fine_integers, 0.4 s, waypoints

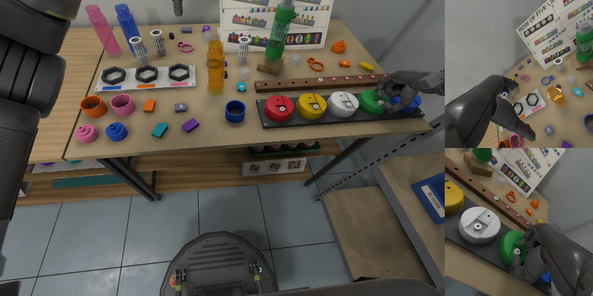R 496 -528 842, 6 0 -100, 100 0 6, 12, tips 18 28 106, 17 67 108, 6 44 73, -10 40 64, -22 40 57. L 604 26 1077, 0 0 -100, -100 0 0, 96, tips 15 12 123, 21 -106 124, 4 -106 125, -13 -107 122, -28 -104 102. Base. Camera 158 -11 1234, 50 -7 -86, -10 -99 2
49619,-52839,84189,21937,21904,603,1181,1758,2845,10625,1725,6695,10759,604,4358,7302,-954,4012,6439,-2204,4002,5742,60418,2605,107713,22214,-22213,-47,9600,1503,1197,12309,2111,-10565,12424,398,-10618,12530,-1256,-10691,12154,-2816,-10438,10222,0,0,0

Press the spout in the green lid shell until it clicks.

48220,-52828,84990,21932,21899,611,1138,1694,2807,10655,1730,6631,10774,581,4372,7323,-953,4008,6474,-2104,3902,5942,60404,2602,107733,22215,-22213,-36,9600,1502,1197,12309,2112,-10564,12424,398,-10618,12530,-1256,-10691,12154,-2816,-10438,10222,1,-16,0
